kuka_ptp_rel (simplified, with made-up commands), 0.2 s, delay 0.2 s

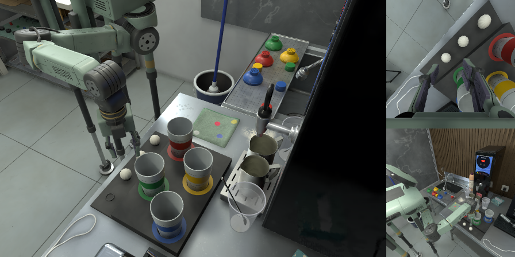R joints 107 104 -77 106 -73 98 -143, 511 -366 937, 0 0 -100, 58 82 0, 52. Torso joints 612. Base. Camera 980 -653 1578, -42 54 -73, 79 61 0

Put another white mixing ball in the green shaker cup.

PTP_REL {A1 0.09, A2 -1.01, A3 -1.30, A4 0.42, A5 -1.34, A6 -1.00, A7 -0.02}
